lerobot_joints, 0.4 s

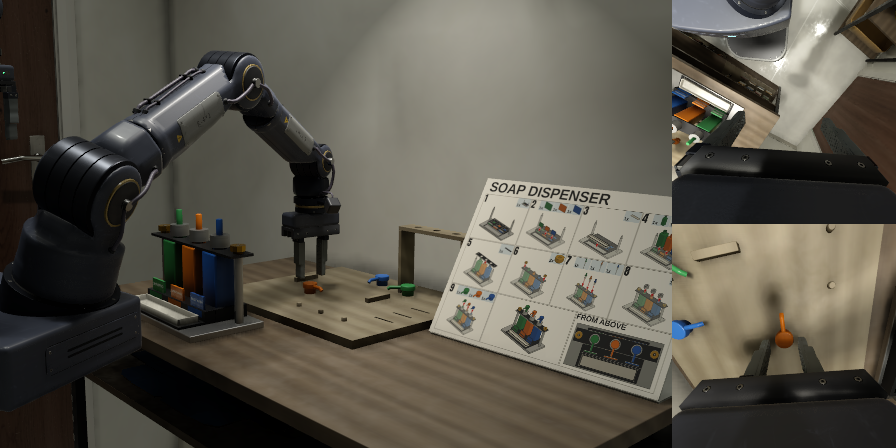R joints 0 63 -18 54 -4 61 -63, 634 -277 843, 0 0 -100, -84 54 0, 39. L joints -25 -8 -8 110 -20 84 20, 311 230 1123, 0 0 -100, 0 100 0, 110. Torso joints 520. Base. Camera -790 -903 1192, 92 37 -16, 37 -93 0
{"right_j1.pos": -0.5, "right_j2.pos": 62.7, "right_j3.pos": -17.9, "right_j4.pos": 54.5, "right_j5.pos": -4.3, "right_j6.pos": 61.4, "right_j7.pos": -63.1, "right_grip.pos": 36, "left_j1.pos": -24.7, "left_j2.pos": -8.1, "left_j3.pos": -8.4, "left_j4.pos": 110.0, "left_j5.pos": -20.5, "left_j6.pos": 84.3, "left_j7.pos": 19.7, "left_grip.pos": 100, "t1.pos": 519.6, "forward.pos": 0.0, "left.pos": 0.0, "turn_left.pos": 0.0}

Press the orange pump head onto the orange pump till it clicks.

{"right_j1.pos": -0.6, "right_j2.pos": 62.9, "right_j3.pos": -17.9, "right_j4.pos": 54.2, "right_j5.pos": -4.3, "right_j6.pos": 61.5, "right_j7.pos": -62.9, "right_grip.pos": 36, "left_j1.pos": -24.7, "left_j2.pos": -8.1, "left_j3.pos": -8.4, "left_j4.pos": 110.0, "left_j5.pos": -20.5, "left_j6.pos": 84.3, "left_j7.pos": 19.7, "left_grip.pos": 100, "t1.pos": 519.6, "forward.pos": -0.1, "left.pos": 0.2, "turn_left.pos": 0.0}
